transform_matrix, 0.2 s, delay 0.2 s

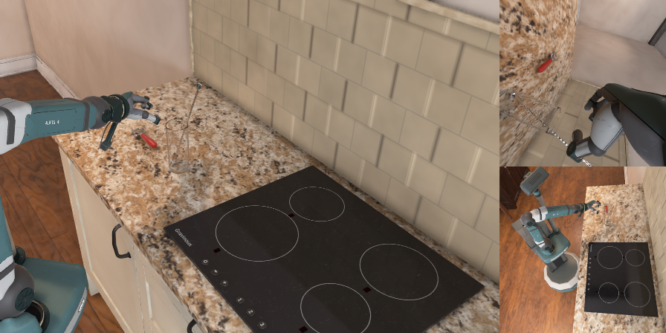R 227 533 203, 72 53 -45, -55 83 9, 29, tips 16 17 107, 16 78 108, 6 44 74. Camera 642 -645 879, -11 82 -57, 99 15 3
matrix: -0.417 -0.554 0.720 0.227 -0.187 0.828 0.529 0.533 -0.889 0.087 -0.449 0.203; gripper: 0.029; thumb: 0.016 0.017 0.107; index: 0.016 0.078 0.108; middle: 0.006 0.044 0.074

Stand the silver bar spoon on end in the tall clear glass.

matrix: -0.430 -0.569 0.701 0.211 -0.225 0.820 0.527 0.525 -0.875 0.069 -0.480 0.211
